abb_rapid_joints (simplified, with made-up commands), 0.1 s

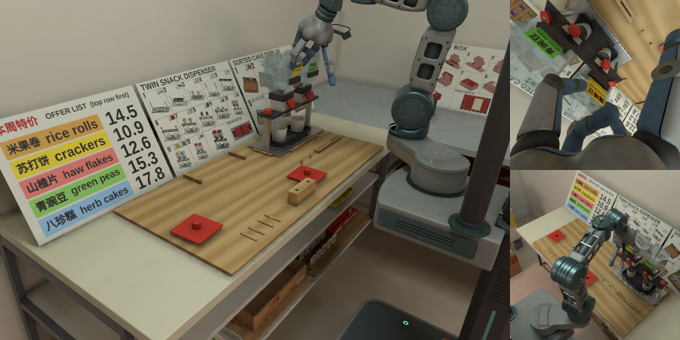R joints 38 -55 -16 103 17 66 -91, 548 -49 310, 44 1 -90, -1 100 1, 45, tips 0 -32 157, 127 0 136, 0 32 158, 23 0 99. Torso joints 582. Base. Camera -143 1101 607, 53 -71 -45, -80 -61 2
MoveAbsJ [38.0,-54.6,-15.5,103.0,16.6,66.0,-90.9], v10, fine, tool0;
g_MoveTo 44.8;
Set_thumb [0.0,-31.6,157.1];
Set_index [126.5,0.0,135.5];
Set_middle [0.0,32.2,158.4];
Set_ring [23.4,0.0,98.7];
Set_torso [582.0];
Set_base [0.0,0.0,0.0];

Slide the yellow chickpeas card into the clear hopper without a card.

MoveAbsJ [38.4,-54.7,-15.4,103.6,15.9,65.4,-90.4], v30, fine, tool0;
g_MoveTo 30.3;
Set_thumb [0.0,-22.3,153.9];
Set_middle [0.0,19.0,153.6];
Set_ring [23.5,0.0,98.4];
Set_base [0.1,0.0,0.0];
